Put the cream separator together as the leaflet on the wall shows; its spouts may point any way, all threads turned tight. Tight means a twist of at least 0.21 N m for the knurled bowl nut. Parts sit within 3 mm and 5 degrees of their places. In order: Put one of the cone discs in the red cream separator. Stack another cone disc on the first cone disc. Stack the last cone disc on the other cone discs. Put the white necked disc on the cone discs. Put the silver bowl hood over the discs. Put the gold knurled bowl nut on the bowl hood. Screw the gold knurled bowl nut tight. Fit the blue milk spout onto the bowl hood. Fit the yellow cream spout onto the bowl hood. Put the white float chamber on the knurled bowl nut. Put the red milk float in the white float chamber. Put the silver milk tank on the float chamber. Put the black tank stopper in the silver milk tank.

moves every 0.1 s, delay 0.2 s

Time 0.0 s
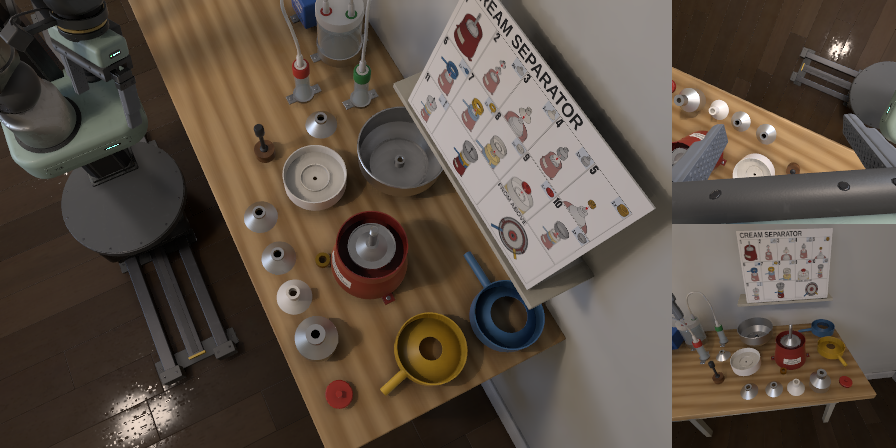C570 R411678363492594467419513558110e340660416

hold
B502500503
B509500510
B518500521
B527499531
B535498541
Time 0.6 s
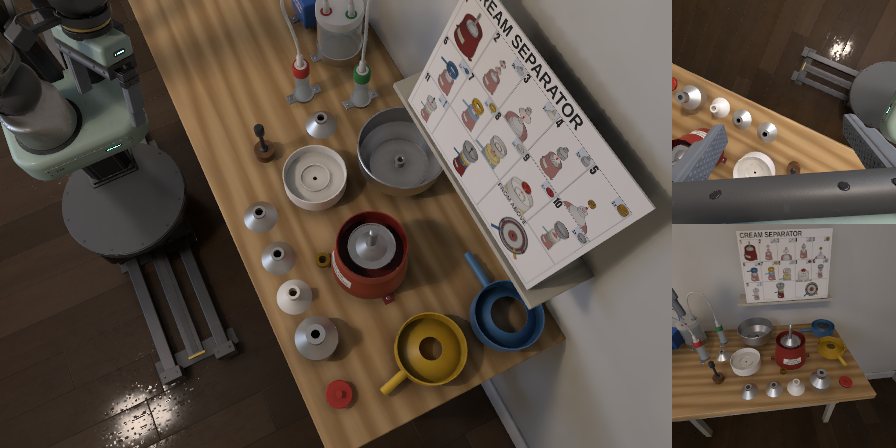C570 R413678363492594467418513556110e341660415

B543498549
B550496557
B556492563
B560488567
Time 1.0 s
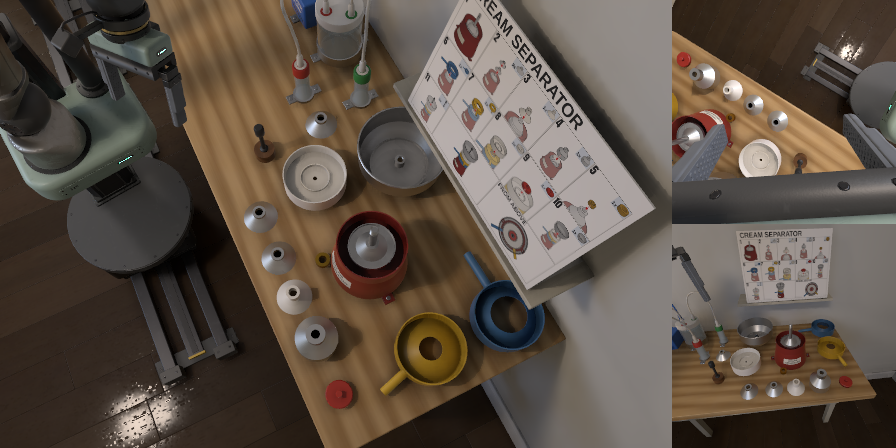C570 R429678362497594466411513544110e350660405

B563485571
B564481573
B562477573
B560475572
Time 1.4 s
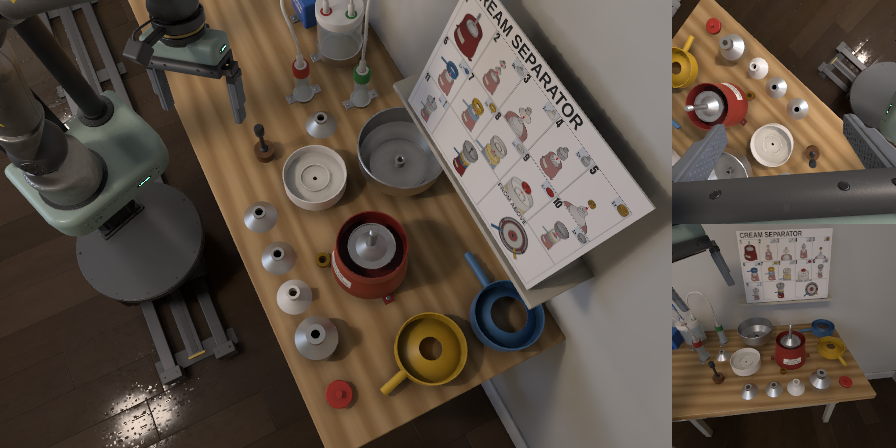C570 R451678360504594466404513524110e364660386

B556472570
B551470566
B545471561
B538473554
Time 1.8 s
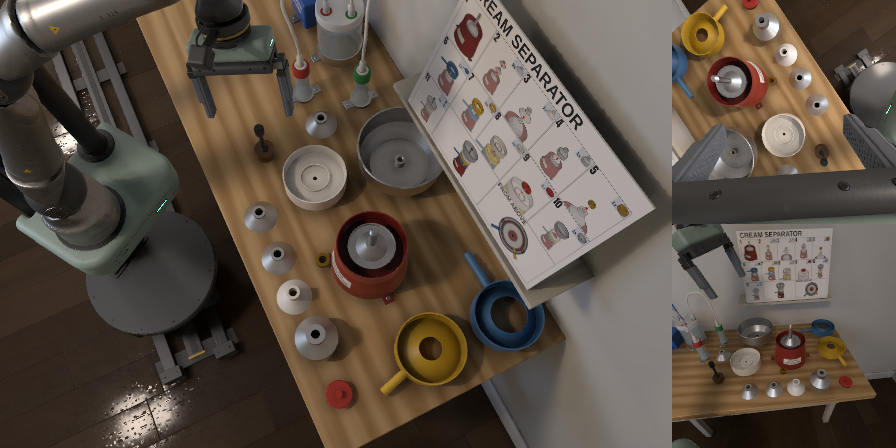C570 R467678360511594468401513503110e377660367

B531476546
B524479537
B517484527
B511490517
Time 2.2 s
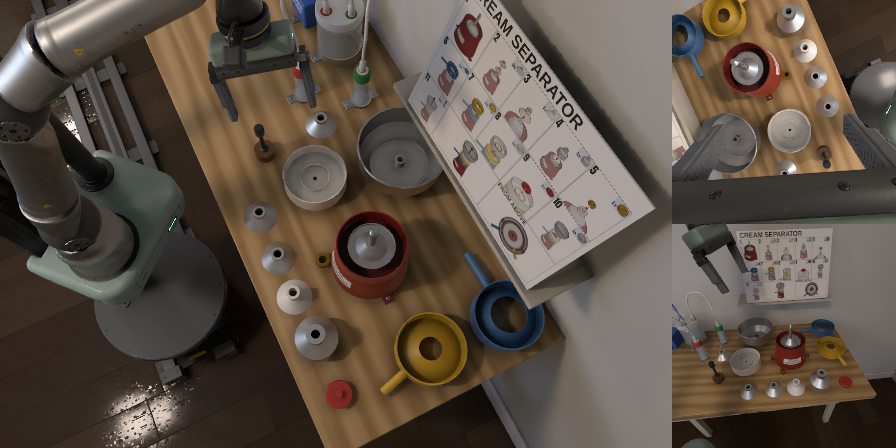C570 R475678362516594470402513487110e386660353

B504496508
hold
hold
hold
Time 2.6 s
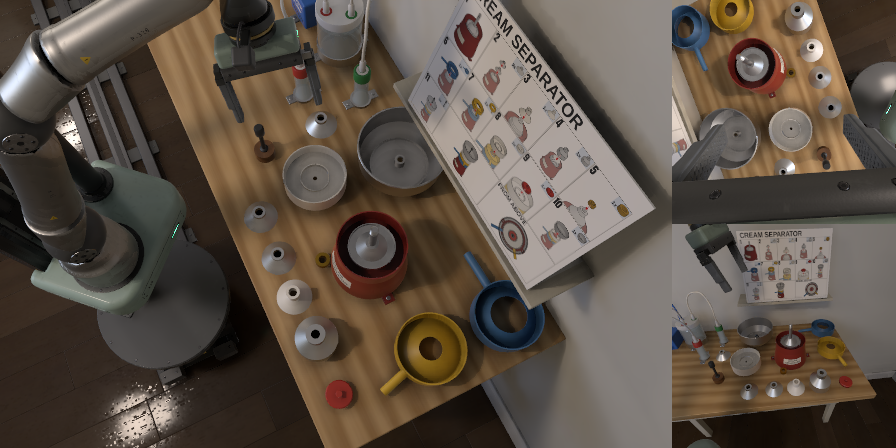C570 R476678362518594471402513482110e389660348

hold
hold
R494494499
R486491499
R476497499500496500500
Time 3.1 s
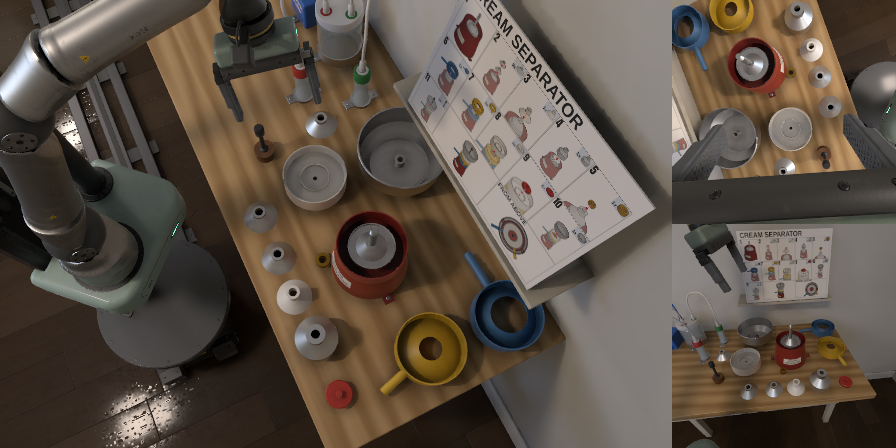C570 R476678362518594471402513482110e389660348

R471509498500492501500
R472526498499490502500
R478542499499488502500
R482549500499487502500
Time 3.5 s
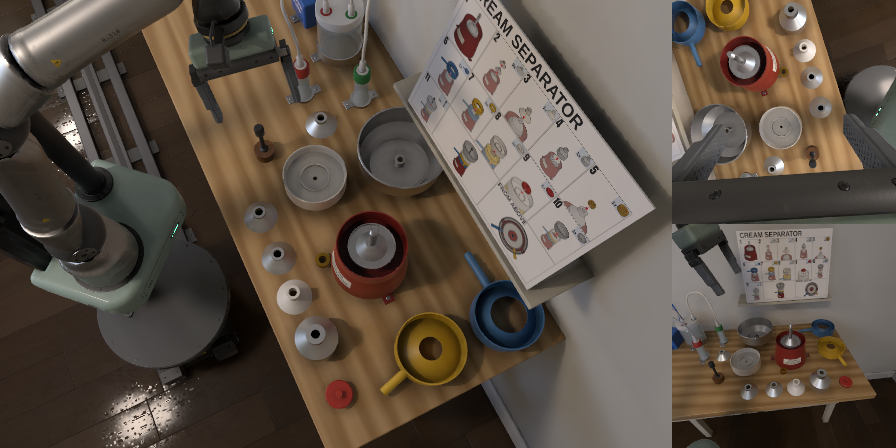C570 R467678361519594472404513476110e379658344

R485551500499487502486
R490553500499487502500
R492553499499487502485
R493553500499487502500
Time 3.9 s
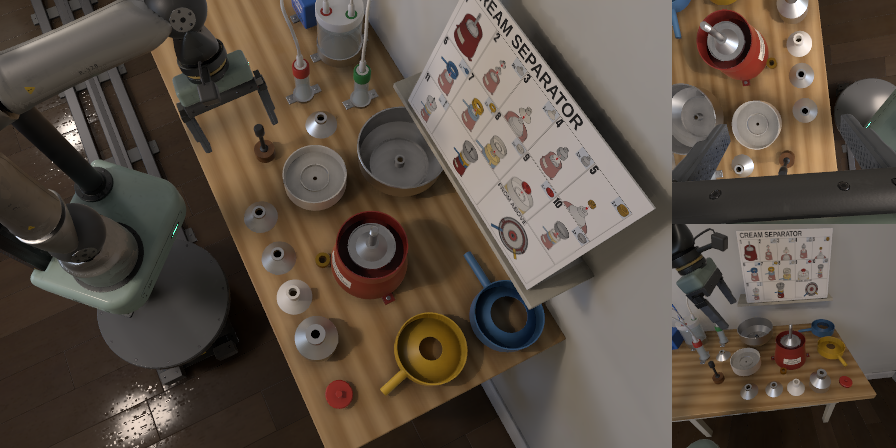C570 R458699361522594474410509458096e366657336

R494553500499488501485
R495554500499487501500
R496553500499487501485
R496553500499487501500
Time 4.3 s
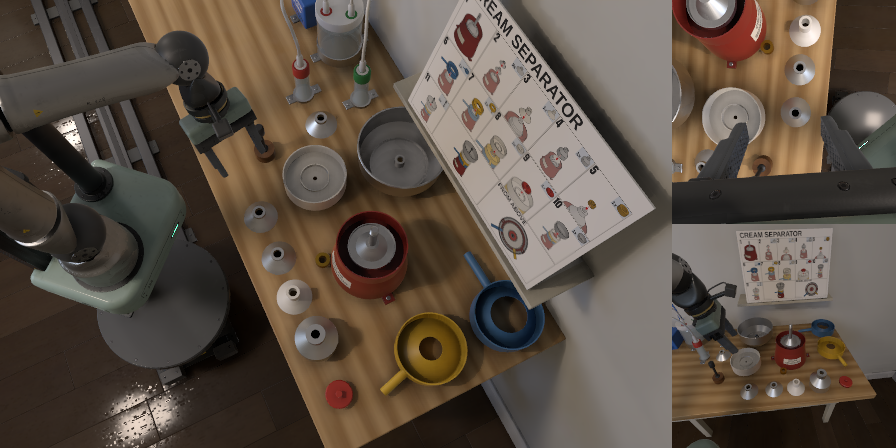C570 R455723361524594476420506441066e361657333

R497554501499487501497
R498553501498487501500
R498551500498488501500
R498545500499489501500
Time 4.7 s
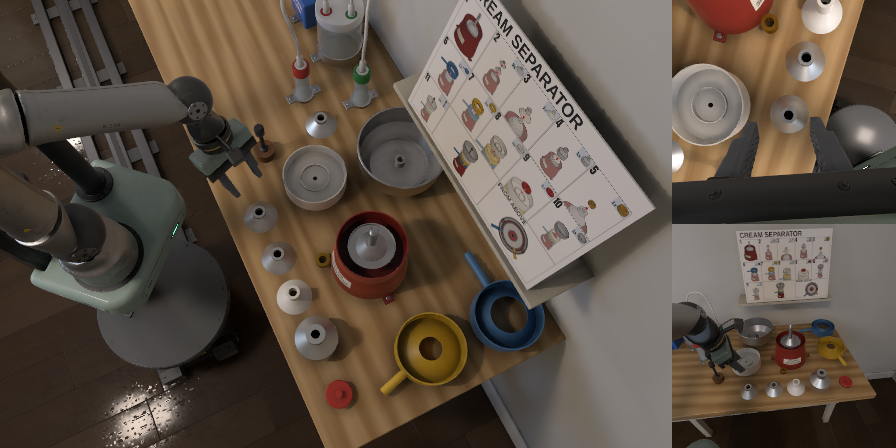C570 R454744361527594479431504427048e364657335

R500538500499491501500
R500527500499494500500
R500517500500496500500
R500508500
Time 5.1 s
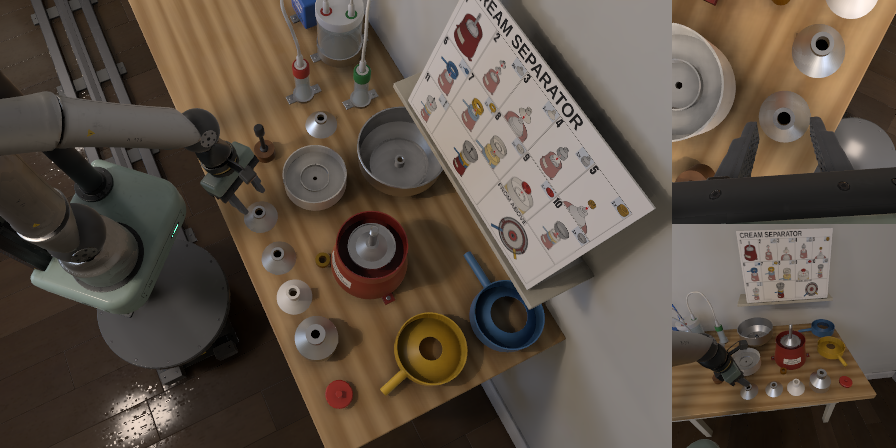C570 R453768361529594482446500416048e373657340

hold
hold
hold
R502507499
R503514499
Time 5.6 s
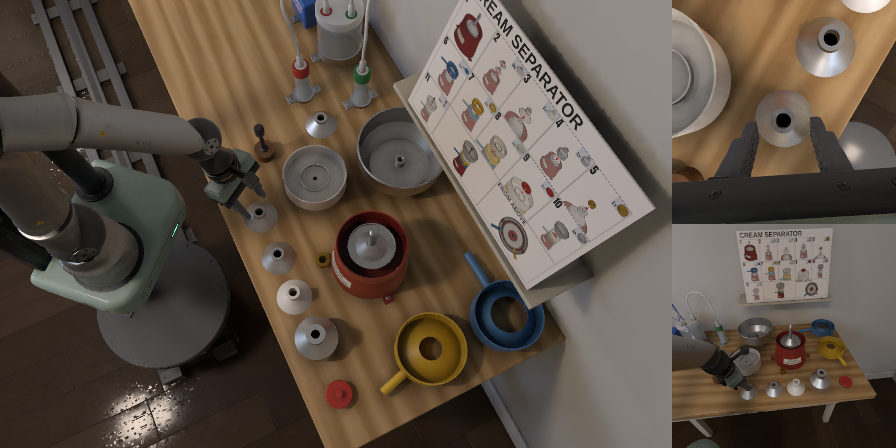C570 R453773361529594483450500414048e375657342

R503518499
R503518498
R503514499
R502508499
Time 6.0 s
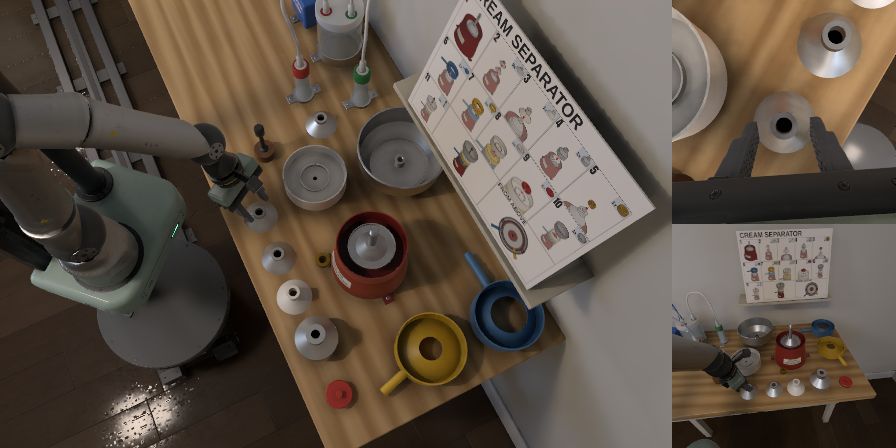C570 R454778361529594483449500414048e380658344

hold
R500501500
R500500500500500499460
R500500500500500500460
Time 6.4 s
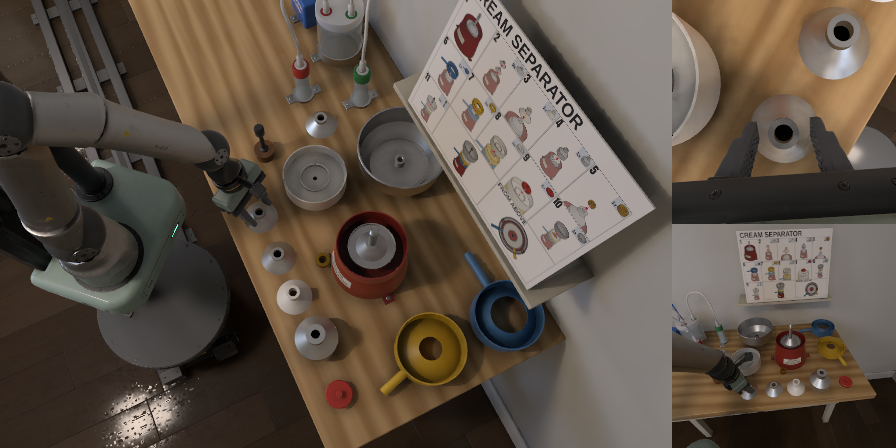C570 R455782360529594483449500414048e384658346

R500500500500500500460
R500500500500500500490
R500500500500500500490
R500500500500500500490
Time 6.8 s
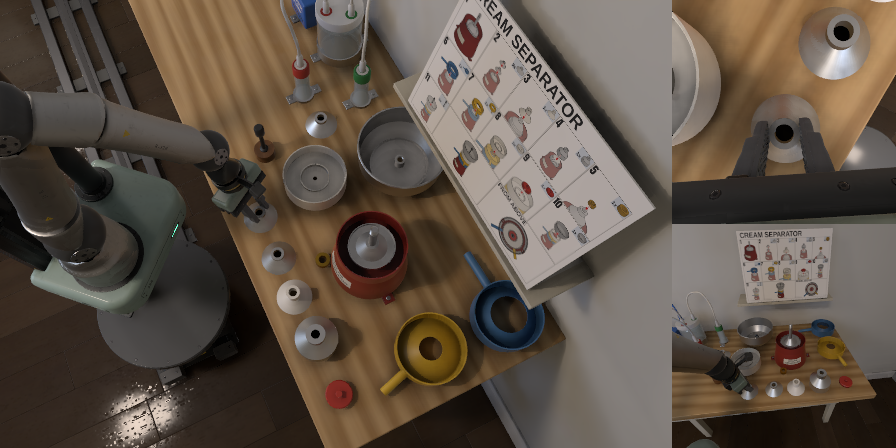C570 R455782360530594483449500414028e384658346

hold
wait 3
R502492500
R504482499
R508472496
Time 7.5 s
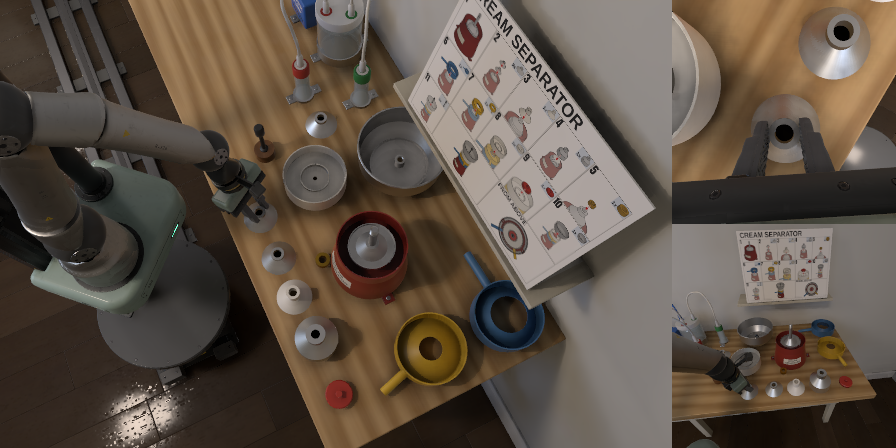C570 R455782360530594483450500414028e384658346

R514463493
R519457491500501500500
R523455490
R526456488
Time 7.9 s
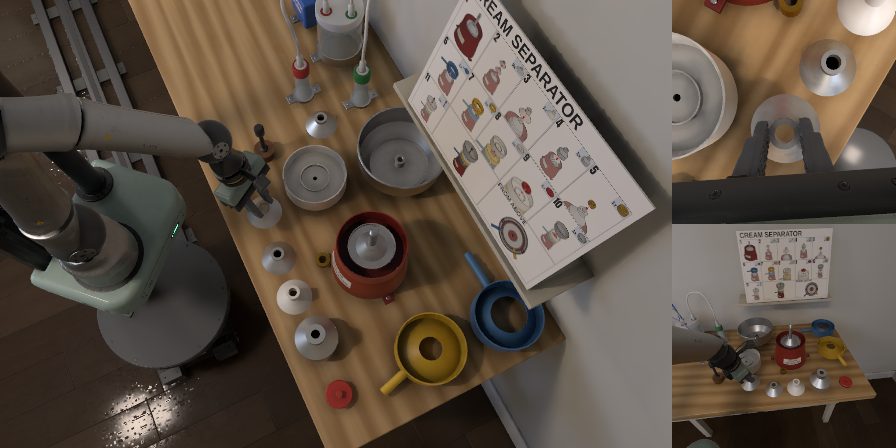C570 R460768358530594483449500414028e377657342

R528457487
R530458487
R531460486
R533462485
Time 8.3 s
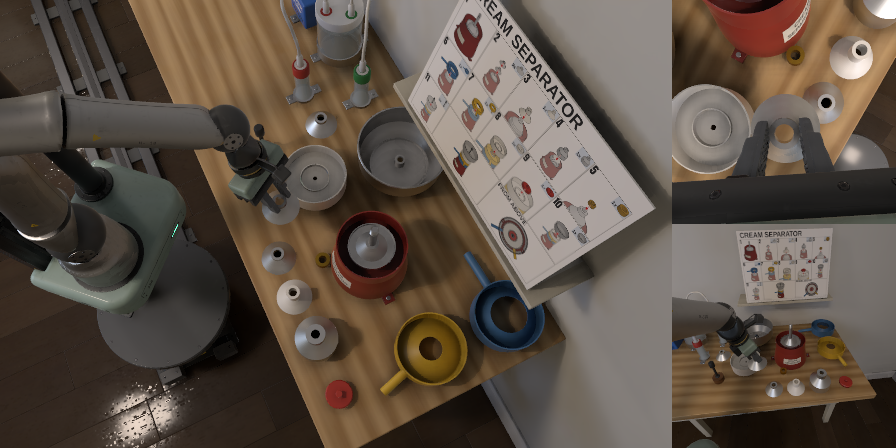C570 R472748353529594483449500414028e374657340

R535465484499501500500
R538468483
R540472482
R543478481e534508511
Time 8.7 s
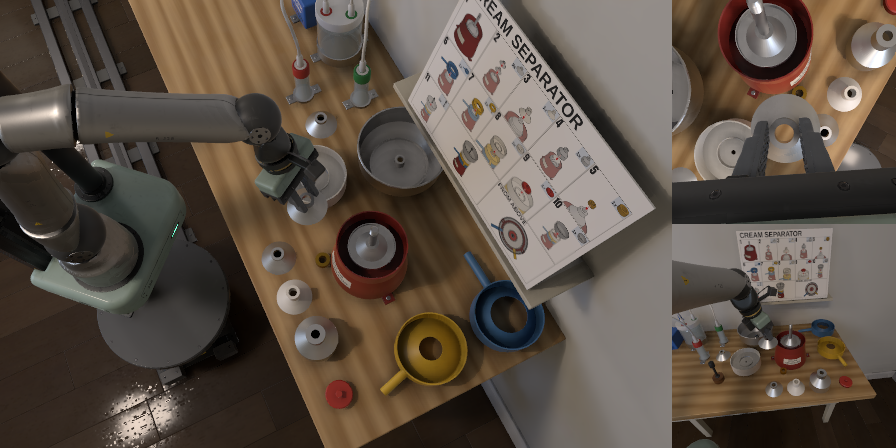C570 R487731346529594482448500414028e381658341

R545485480500501499500
R542496482
R536506482
R525511489
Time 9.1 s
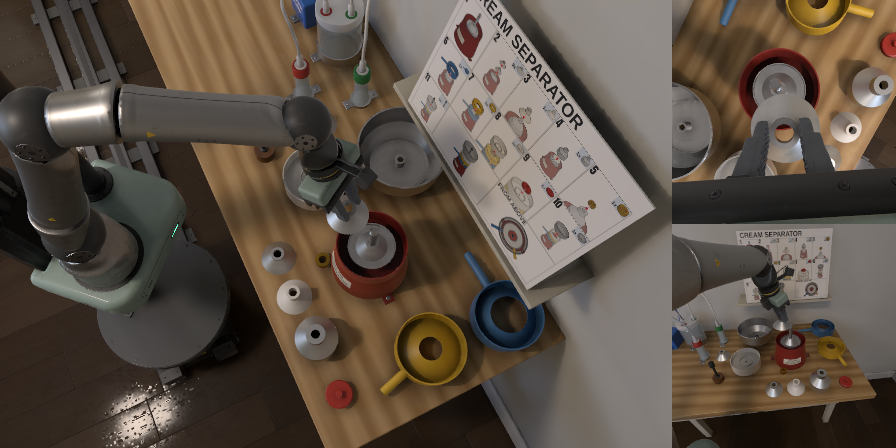C570 R506723338529594482447500415028e396661346

R514511494
R506506498
hold
hold
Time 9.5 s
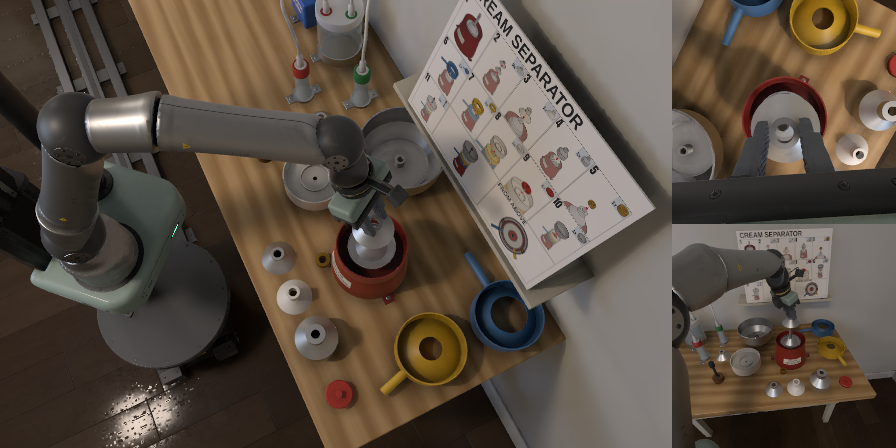C570 R516727333529594482447500415028e408666346

hold
R501504501501500500500
R501510501
R501516500
R500519500
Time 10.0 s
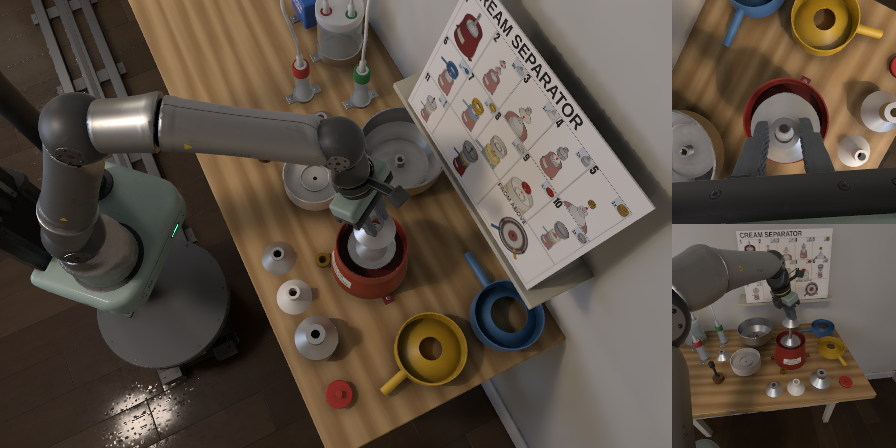C570 R516728334530594482447501415028e408666346

R500517500
R500515500
R500518500
R500523500
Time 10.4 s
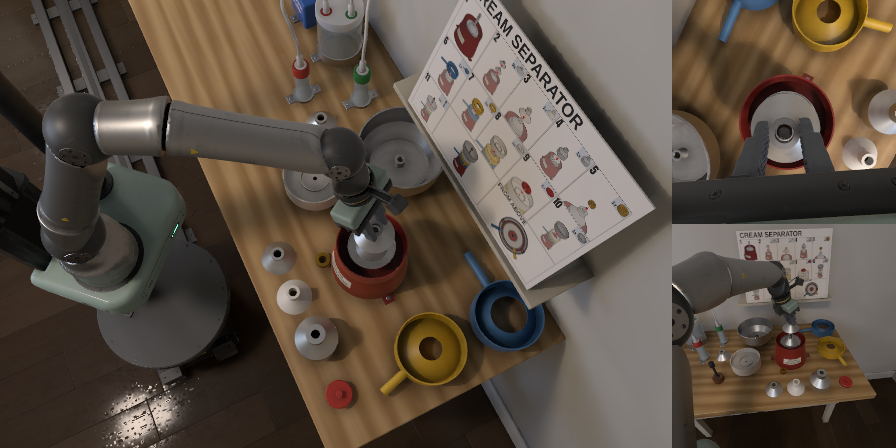C570 R516734334529594483447501415028e409667347

R500526500
R500527500
R500522500e506504505
R500517500
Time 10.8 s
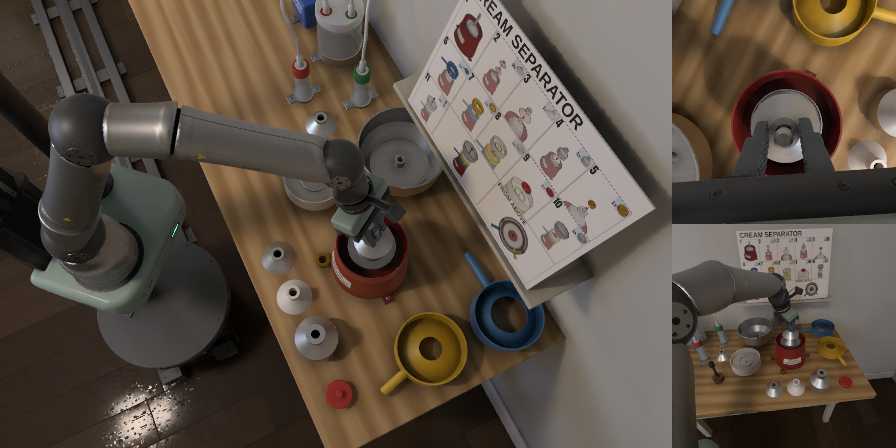C570 R516745334529594482447501415028e411668347

R500511500
R500507499
R500503500
R500501500500500500520
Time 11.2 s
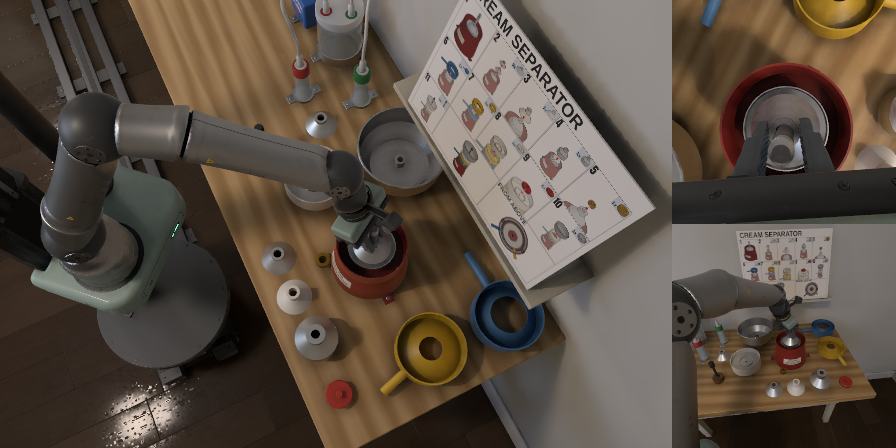C570 R516753334529594482447501415028e413669348

hold
hold
hold
hold
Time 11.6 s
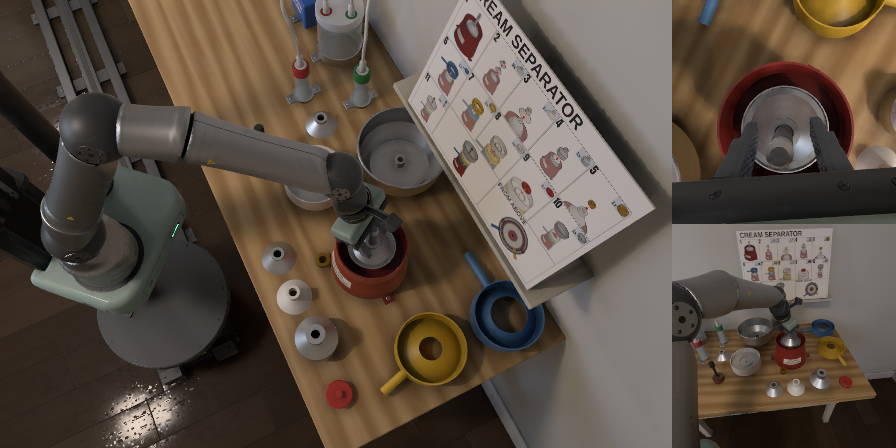C570 R516754334529594483447501415048e413669348

hold
R499493501
R496485502
R486483504
R476486507500501501500
R465491509500503501500
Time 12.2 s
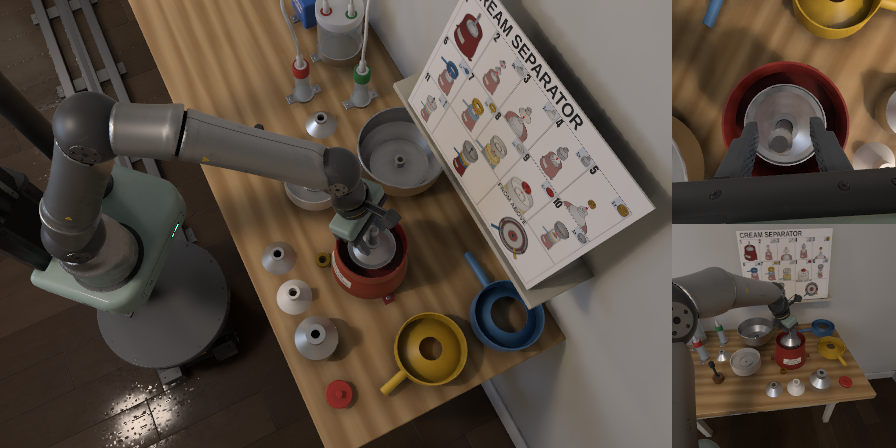C570 R515749334530594483447501415048e412668348

R457499509500504500500
R452505508500504500500
R452511506500504500500
R453518503500504501500
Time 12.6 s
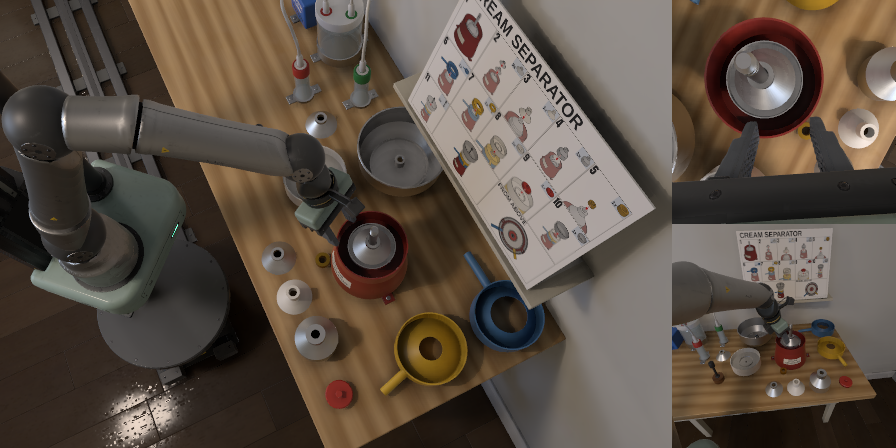C570 R498747338529594481444501417048e398662347

R455523500500504501500
R459528497500504500500
R462531495500504500500
R469531496500504501500
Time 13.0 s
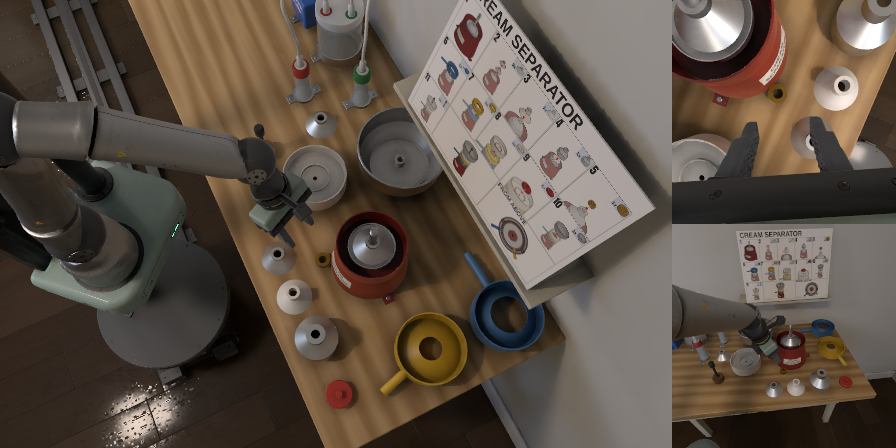C570 R477756339528594479439501421048e383658342

R477529498500503501500
R487524499500502501500
R495517499
R499509500
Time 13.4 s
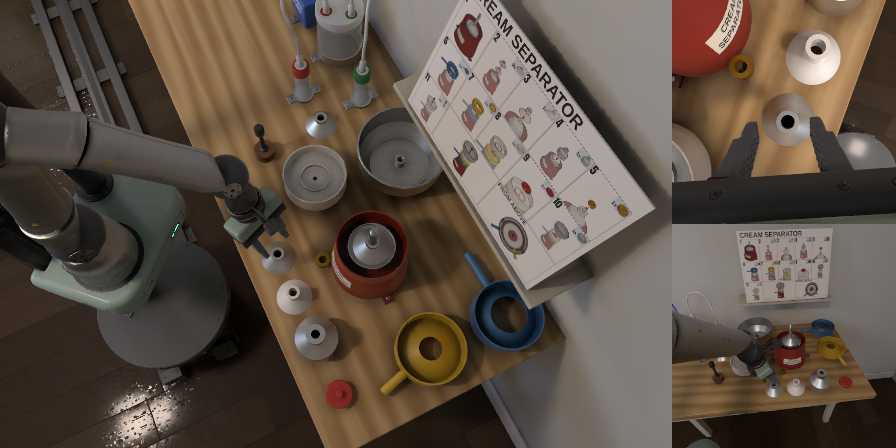C570 R465769337526594478435500424048e379658340

hold
hold
hold
R501507499
R503514498
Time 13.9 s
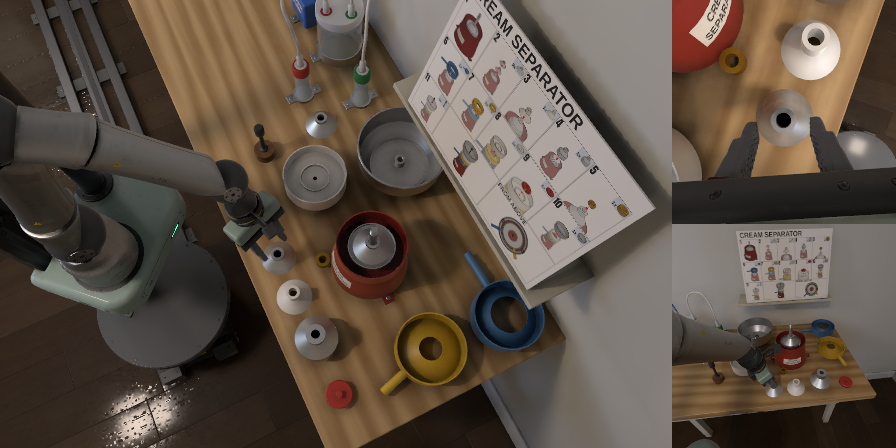C570 R464772337526594478434500425048e381658341

R504518498
R503519498
R502515498
R501508499
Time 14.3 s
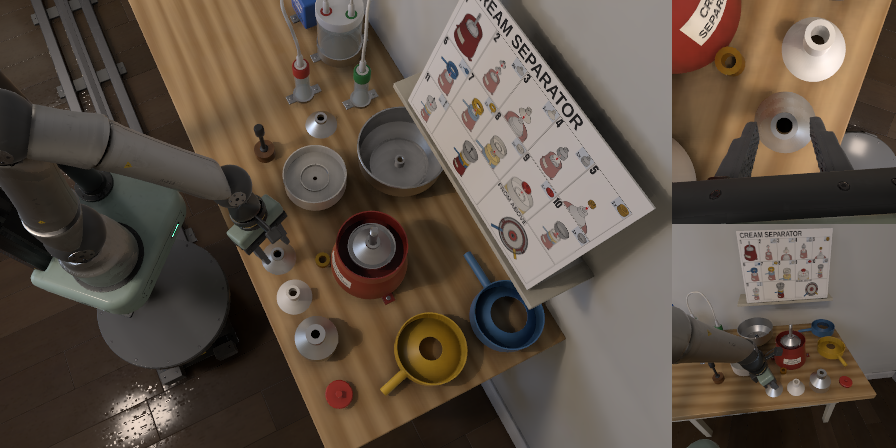C570 R465778336525594478434500425048e386659343

R500503500
R500501500
hold
R500500500499500500460
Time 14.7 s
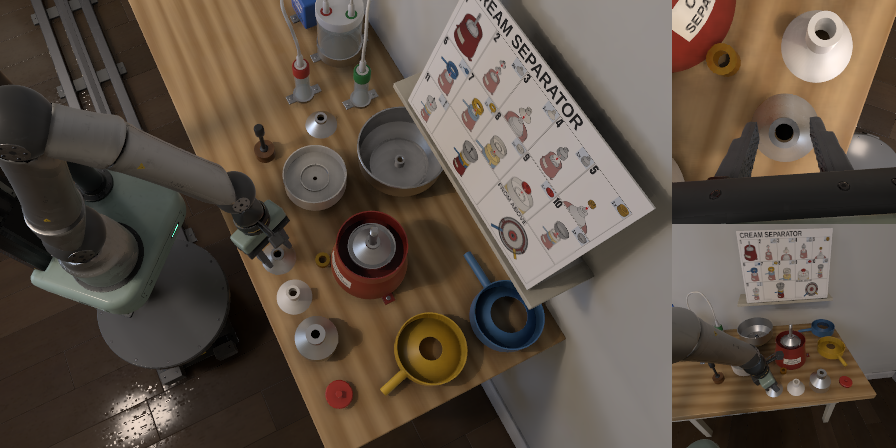C570 R466782336525594478434500425048e390660345

R500500500499500500460
R500500500500501500467
hold
hold
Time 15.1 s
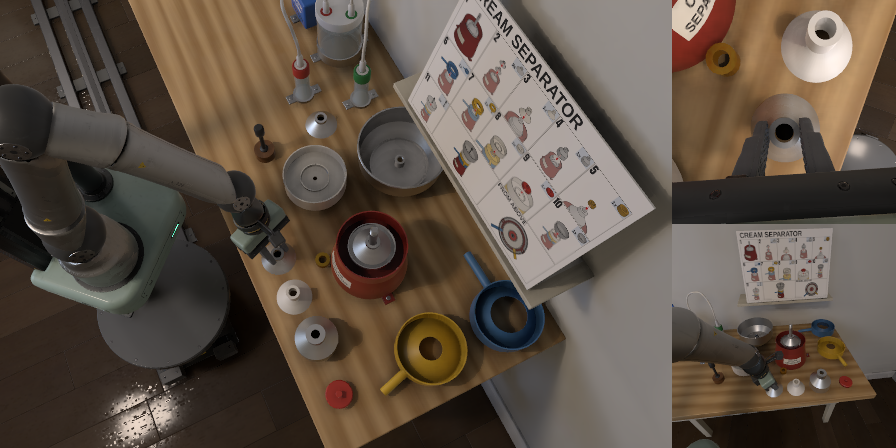C570 R466782336525594477434499425028e390660345

hold
R502492500
R503482500
R507470500500499500500
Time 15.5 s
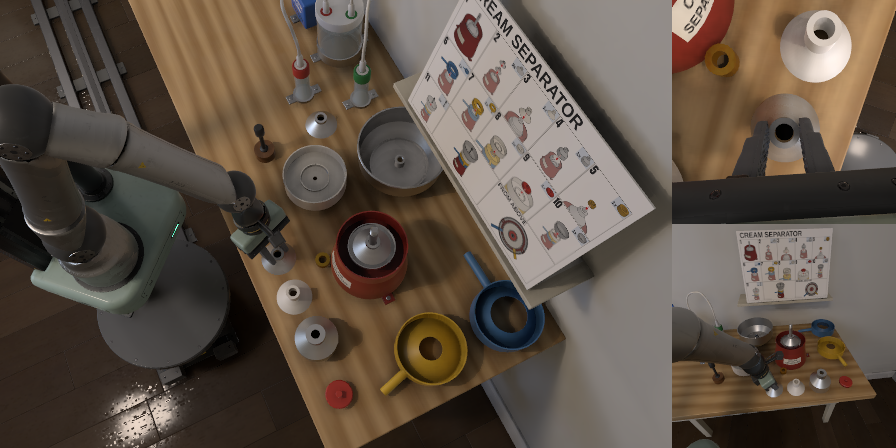C570 R466782336525594477434499425028e391660345

R512461500500497500500
R516456499500497500500
R520453499500497500500
R524452499500497500500
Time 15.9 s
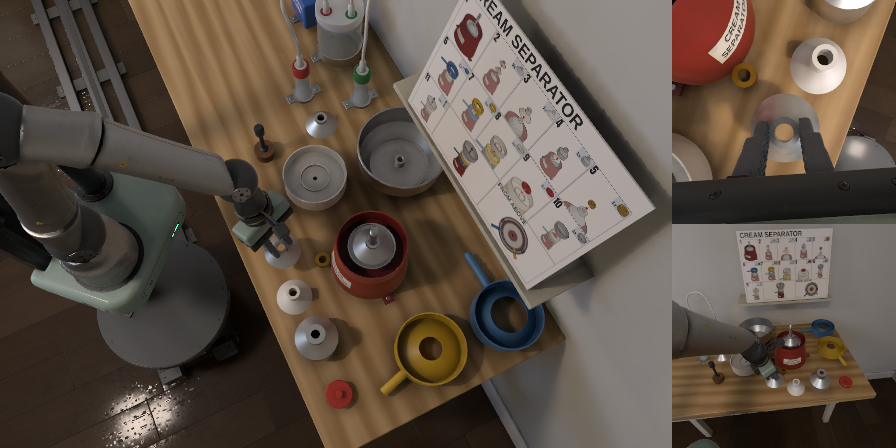C570 R470767336526594478436500423028e383658342

R526453498500497500500
R528455498500497500500
R530456499500497500500
R532459499500497500500
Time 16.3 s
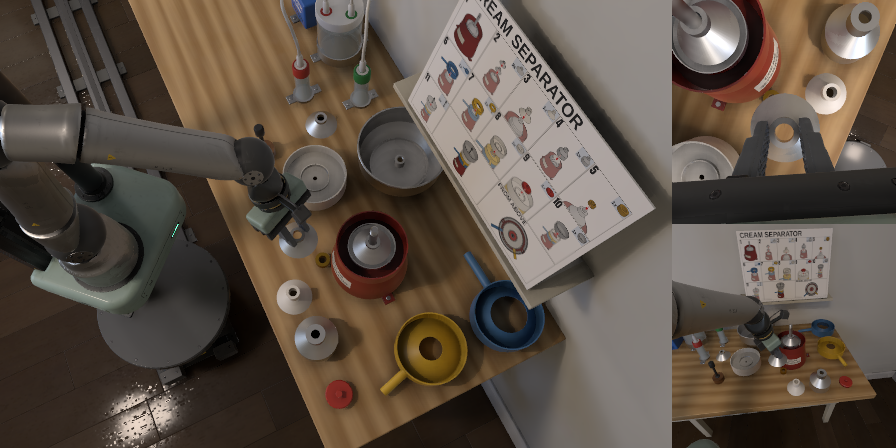C570 R481746335527594479440500420028e381658340

R536462498500496500500
R541467498499496499500e531507512
R544474497499497499500
R542488498500497500500
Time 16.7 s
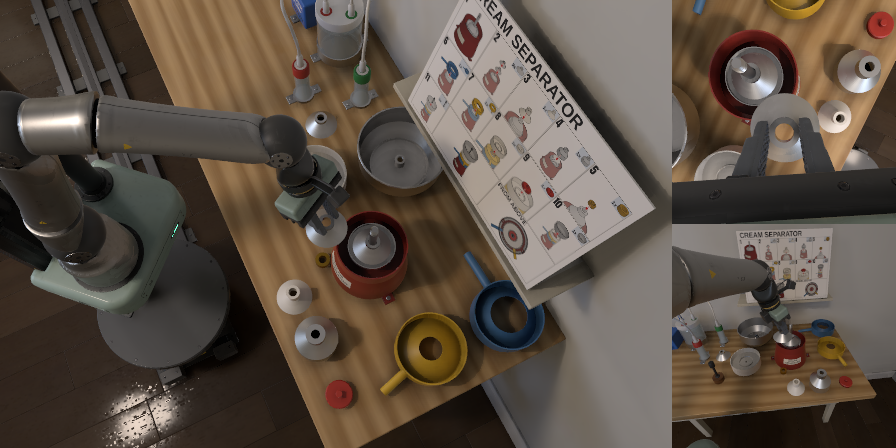C570 R496728335528594481444500417028e389659342

R538502497500498500500
R526510499
R514512499500499499500
R505507499
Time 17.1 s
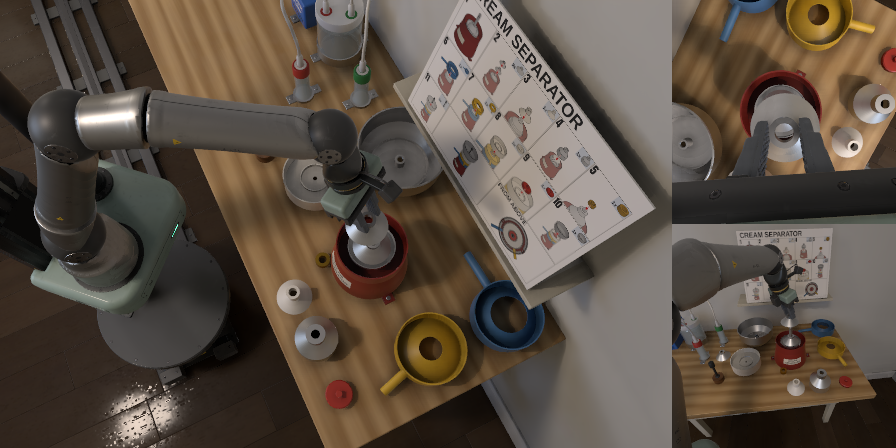C570 R514724334528594482447499415028e405665347

hold
R500500500
hold
R500501500
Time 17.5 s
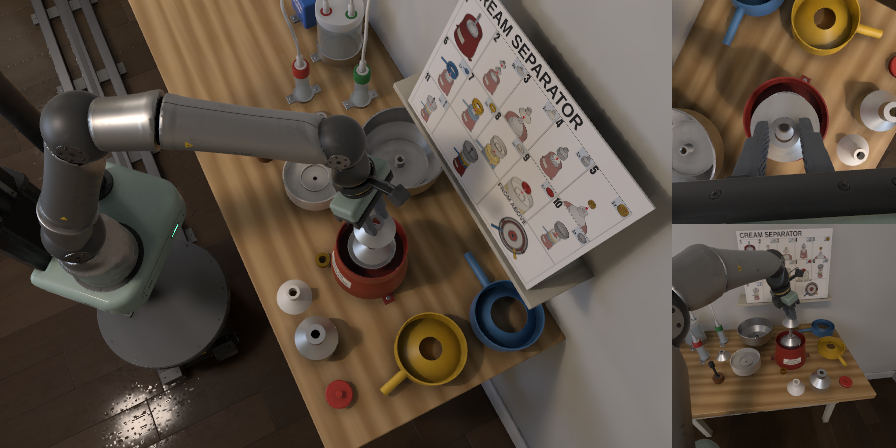C570 R516727334529594482448500415028e409666347

R500507500
R500514501
R500518500
R500519500
R500519500
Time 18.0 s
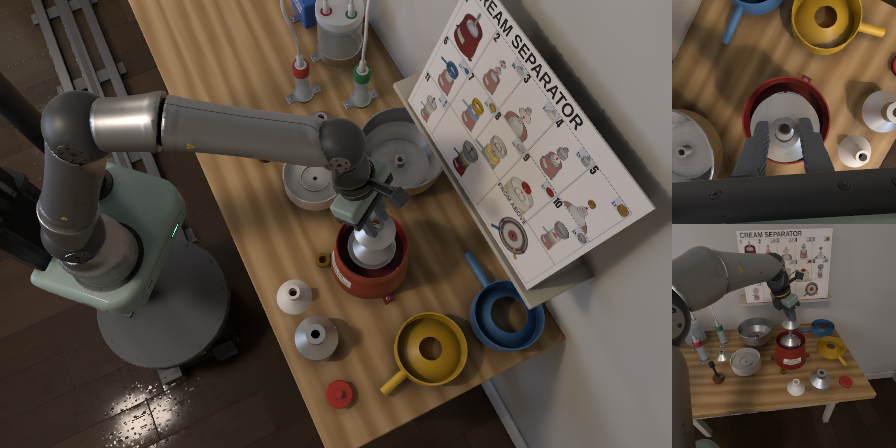C570 R516730334529594482448500415028e409666347

R500518500
R500522500
R500526500
R500525500
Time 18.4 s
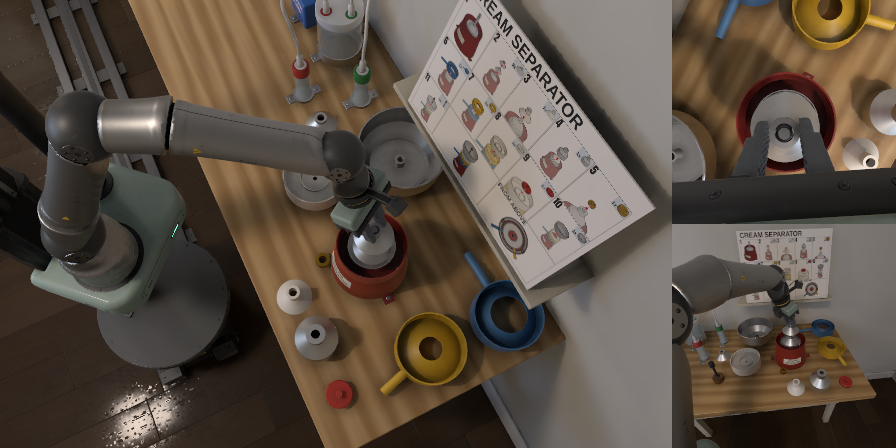C570 R516738334529594482448500415028e410667348

R500519500e505503505
R500513500
R500508500
hold
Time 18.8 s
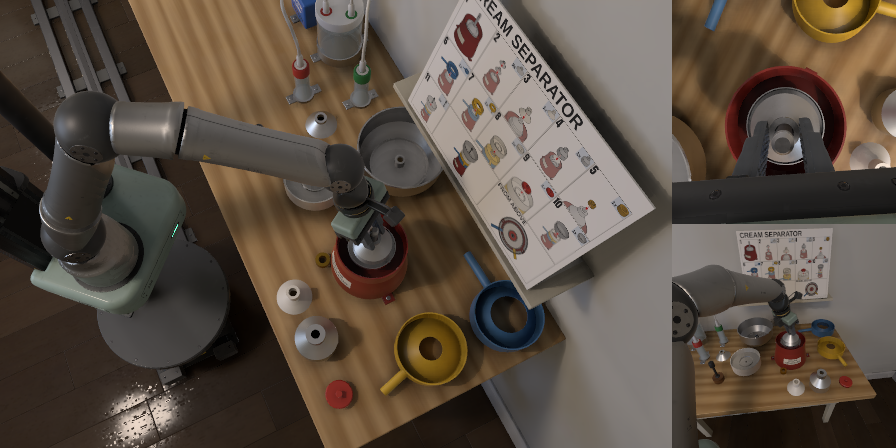C570 R516749334529594482448500415028e412668349

R500501500500500500520
hold
hold
hold
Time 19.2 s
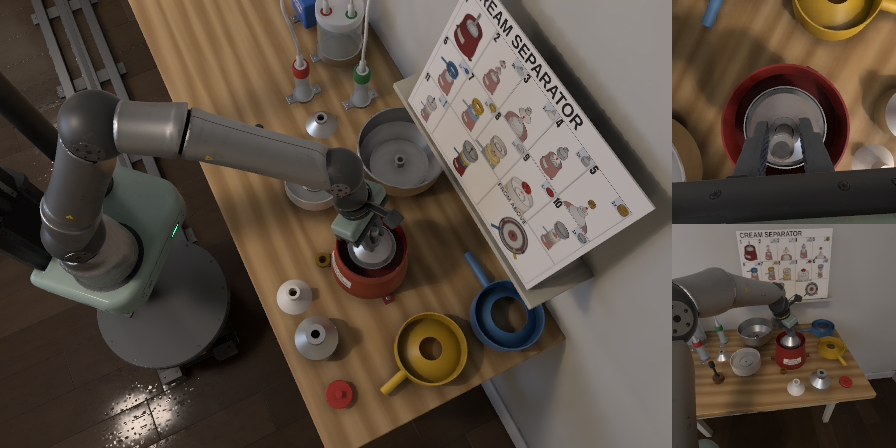C570 R516751334529594482448500415028e413669349

hold
hold
R498492501
R496486504
R490488510502504500500
